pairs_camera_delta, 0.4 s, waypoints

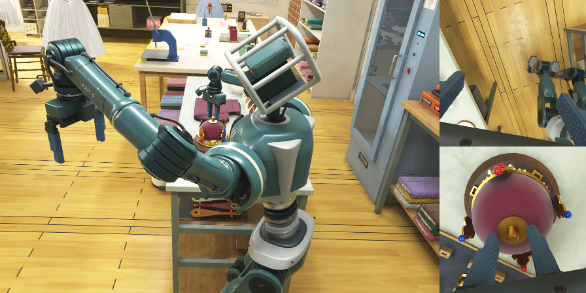R -31 -144 1717, -5 87 49, -71 -38 59, 34. L -317 -1 827, -5 87 48, 48 -40 78, 110. Base. Camera 870, 5 -88 -48

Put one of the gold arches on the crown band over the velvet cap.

R: position x=+25 y=-31 z=-23 rotation rx=-0.7 ry=+13.9 rz=+7.7 | L: position x=+0 y=+0 z=+0 | base forward=+0 left=+0 turn_left=+0.0
